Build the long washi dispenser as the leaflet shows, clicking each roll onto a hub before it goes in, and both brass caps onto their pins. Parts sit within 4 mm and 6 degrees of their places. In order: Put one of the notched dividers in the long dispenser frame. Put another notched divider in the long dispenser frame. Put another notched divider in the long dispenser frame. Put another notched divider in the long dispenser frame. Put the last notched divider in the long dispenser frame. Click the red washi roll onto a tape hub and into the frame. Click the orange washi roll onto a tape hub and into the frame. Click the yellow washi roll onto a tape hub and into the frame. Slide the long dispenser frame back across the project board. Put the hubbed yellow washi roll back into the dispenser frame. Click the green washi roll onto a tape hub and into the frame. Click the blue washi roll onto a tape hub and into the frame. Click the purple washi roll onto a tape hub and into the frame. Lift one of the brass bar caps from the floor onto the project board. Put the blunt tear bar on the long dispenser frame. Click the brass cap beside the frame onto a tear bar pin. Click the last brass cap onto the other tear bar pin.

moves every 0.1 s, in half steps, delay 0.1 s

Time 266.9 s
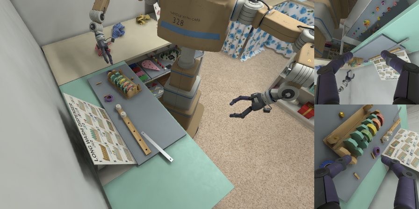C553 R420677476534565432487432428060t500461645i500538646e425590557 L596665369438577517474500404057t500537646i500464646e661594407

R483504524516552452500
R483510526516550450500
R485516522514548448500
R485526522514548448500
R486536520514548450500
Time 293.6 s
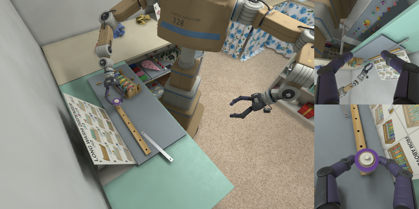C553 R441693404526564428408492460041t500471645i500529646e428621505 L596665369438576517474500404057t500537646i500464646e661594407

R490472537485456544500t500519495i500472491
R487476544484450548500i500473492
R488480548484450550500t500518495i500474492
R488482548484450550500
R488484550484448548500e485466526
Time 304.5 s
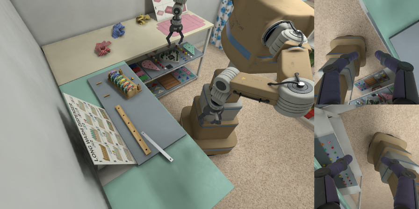C553 R533669520500600500595500530058t500463646i500537646e557578564 L567680359500600500400500495033t500525646i500475646e603590328

hold
L521502508
L538508517
L559524525
L574544531
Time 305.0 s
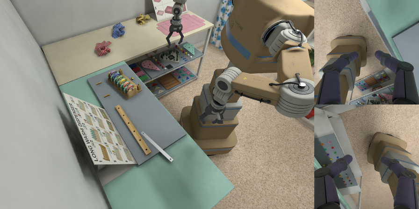C553 R533669520500600500595500530058t500463646i500537646e557578563 L570681361500600500400500495033t500525646i500475646e605591327

L576568531
L568588528
L551602522
L534612514
L519616508e472556521
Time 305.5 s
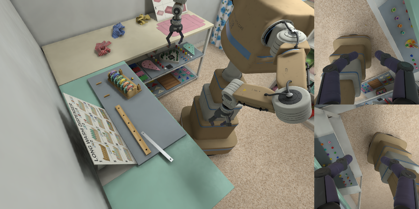C553 R533669520500600500595500530058t500463646i500537646e557578563 L588704368501600500400501495033t500525646i500475646e605604328

L508618503
L502620500
L500620500
L498612500
L498600500
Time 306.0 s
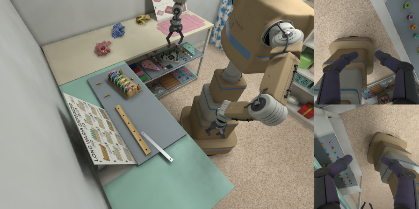C553 R533669520500600500595500530058t500463646i500537646e557578564 L590733368501600500400501495033t500525646i500475646e599618335

L500576502
L500550502
L500522500
L500506502
R502498502
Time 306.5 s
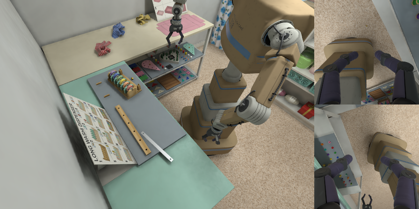C553 R533669521500600500595500530058t500463646i500537646e557578563 L590751368500600500400500495033t500525646i500475646e598631344

hold
hold
hold
L502496500
L502496498
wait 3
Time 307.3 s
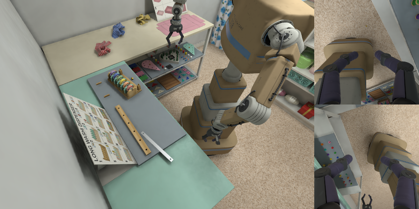C553 R533669521500600500595500530058t500463646i500537646e557578564 L589751368500600500400500495033t500525646i500475646e598631344

R502500502 L502500502
R502504502e498514500 L502504502e496508502
R502512502e498526500 L502512502e500516500
R502520502e498534500 L500520500e504526498
R502528502e498542500 L502526500e506534497
R502536502e498550500 L500534500e508540497
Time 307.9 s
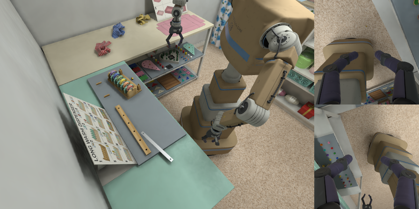C553 R533673521500600500595500530058t500463646i500537646e557582564 L589755368500600500400500495033t500525646i500475646e598634343

R502542502e496554500 L502540502e506546499
R502548502e496560500 L502548502e506554503
R502550500e496558498 L500550502e505552505
R504546500e496552498 L502546502e504550503
R504538502e498548500 L500538502e502542500
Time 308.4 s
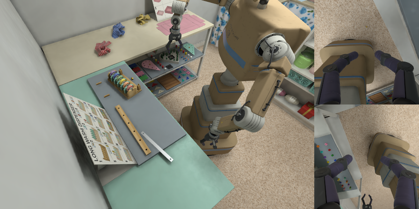C553 R533686521500600500595500530058t500463646i500537646e556597565 L589768368500600500400500495033t500525646i500475646e600647344

R502538502e498548500 L504536500e502542498
R502540502e498548498 L502538500e502544498
R502540500e498548498 L502540500e502546500
R502538502e498548500 L502538502e502544500
R502538502e496548500 L500538502e502544500
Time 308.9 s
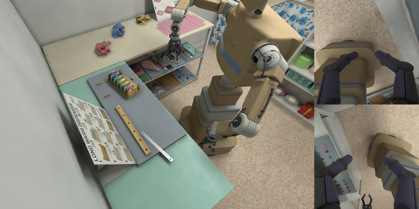C553 R533698521500600500595500530058t500463646i500537646e556612565 L590780368500600500400500495033t500525646i500475646e601660343

R502540502e496548498 L500540502e502544500
R502538502e496546498 L502538500e502544498
R502540502e496550498 L502540500e502544498
R502540500e496550498 L502538500e502544498
R502542502e496550498 L502540500e500546500
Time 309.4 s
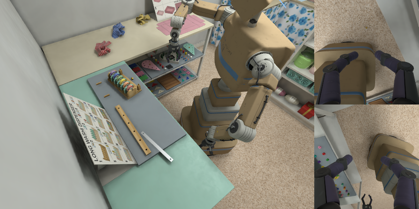C553 R533710521500600500595500530058t500463646i500537646e555625566 L590791368500600500400500495033t500525646i500475646e602672342

R502542502e496548500 L502540502e500546500
R502540502e496548500 L502540502e500546500
R502538500e496548498 L502538500e502544500
R502540500e496548498 L500540500e500544500
R502540502e496548498 L500538502e500544498
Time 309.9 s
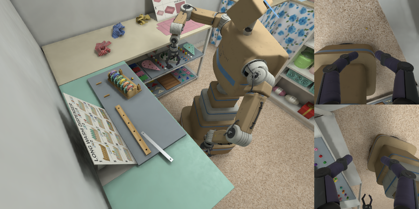C553 R533720520500600500595500530058t500463646i500537646e555635566 L590802368500600500400500495033t500525646i500475646e603681342

R502538502e496546500 L500536502500500500500e500544498
R502540502e496546500 L502540500e502546500
R502540502e496544498 L502542500e502546500
R502540500e494544499 L502540500e500546500
R502540500e494542499 L502538500e500544498
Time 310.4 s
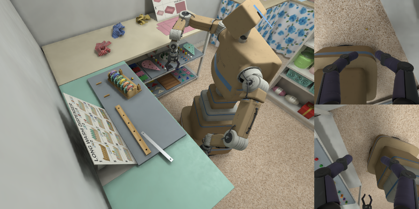C553 R533731521500600500595500530058t500463646i500537646e554647567 L590813368500600500400500495033t500525646i500475646e603693341

R502538500e494542499 L500538500e500544498
R502540502e494544501 L502540502e502546498
R500540502e494544501 L500540502e502546498
R502540502e494544499 L500540500e502546498
R502542502e494546499 L500542500e502548500
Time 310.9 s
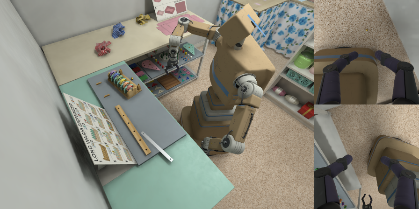C553 R533742521500600500595500530058t500463646i500537646e553658567 L590824368500600500400500495033t500525646i500475646e604705341

R502538500e494542499 L500538500e502544498
R500532500e494536501 L500530500e503540494
R502524502e494532501 L500522500e503534492
R502514502e496522500 L500516500e503524496
R502506502 L498508502e504516500
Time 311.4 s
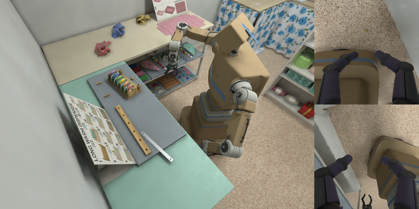C553 R533751521500600500595500530058t500463646i500537646e551669568 L590833368500600500400500495033t500525646i500475646e605715339

hold
hold
hold
R502504500 L502502500
R502514500e496516498 L504514500e506518501
